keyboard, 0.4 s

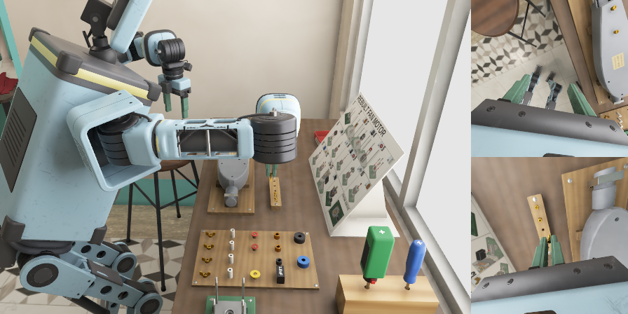R 108 643 1035, -1 100 -2, -100 -1 3, 8. L -203 530 1250, 0 100 0, 75 0 -66, 75. Base. Camera 716, 0 49 87, 100 0 0

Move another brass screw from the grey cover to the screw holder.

R> d12 f19 s6 e1 x8
